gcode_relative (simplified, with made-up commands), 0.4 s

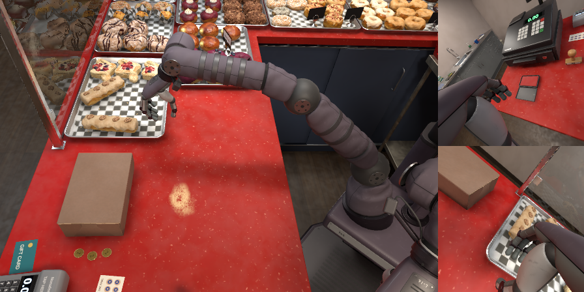R 398 -786 79, -14 15 -98, 69 -69 -21, 43, tips 15 13 140, 21 71 140, 4 71 140, -12 72 136, -27 74 121. L 564 -32 219, 0 0 -100, -100 0 0, 114, tips 15 24 137, 21 -109 141, 4 -109 140, -13 -110 136, -28 -111 118. Camera 898 -130 848, -51 -42 -75, -68 73 5

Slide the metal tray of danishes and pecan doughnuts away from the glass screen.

T1 G91 G1 X3.2 Y-0.9 Z-10.6 A0.0 B0.0 C0.0 S37.2
T1 M100 (thumb) 0.0 5.5 0.1
T1 M100 (index) 0.0 -5.1 0.0
T1 M100 (middle) 0.0 -5.5 0.1
T1 M100 (ring) 0.0 -5.4 0.0
T1 M100 (little) 0.0 -4.4 0.0
